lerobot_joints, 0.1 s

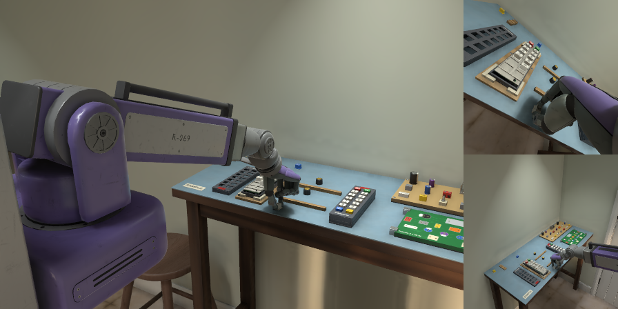R joints 4 71 27 -1 -34 2, 641 -30 12, 0 0 -100, 100 -10 0, 0, tips 16 36 121, 16 63 122, 6 35 83, -8 31 75, -17 31 67. Torso joints 681. Base. Camera -359 -571 559, 78 53 -34, 55 -83 -3
{"j1.pos": 4.2, "j2.pos": 71.0, "j3.pos": 26.9, "j4.pos": -1.4, "j5.pos": -34.0, "j6.pos": 2.3, "grip.pos": 0, "thumb_x.pos": 15.5, "thumb_y.pos": 36.2, "thumb_z.pos": 120.6, "index_x.pos": 15.7, "index_y.pos": 63.0, "index_z.pos": 122.3, "middle_x.pos": 6.2, "middle_y.pos": 34.6, "middle_z.pos": 83.3, "ring_x.pos": -8.2, "ring_y.pos": 30.7, "ring_z.pos": 75.4, "little_x.pos": -17.4, "little_y.pos": 31.5, "little_z.pos": 67.0, "t1.pos": 681.3, "forward.pos": 0.0, "left.pos": 0.0, "turn_left.pos": 0.0}

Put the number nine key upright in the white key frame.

{"j1.pos": 4.2, "j2.pos": 71.0, "j3.pos": 26.8, "j4.pos": -1.4, "j5.pos": -34.0, "j6.pos": 2.3, "grip.pos": 0, "thumb_x.pos": 16.5, "thumb_y.pos": 46.2, "thumb_z.pos": 117.9, "index_x.pos": 17.3, "index_y.pos": 52.7, "index_z.pos": 120.4, "middle_x.pos": 6.7, "middle_y.pos": 32.6, "middle_z.pos": 79.3, "ring_x.pos": -8.2, "ring_y.pos": 29.7, "ring_z.pos": 71.5, "little_x.pos": -15.8, "little_y.pos": 30.5, "little_z.pos": 63.1, "t1.pos": 681.3, "forward.pos": 0.2, "left.pos": 0.0, "turn_left.pos": 0.0}
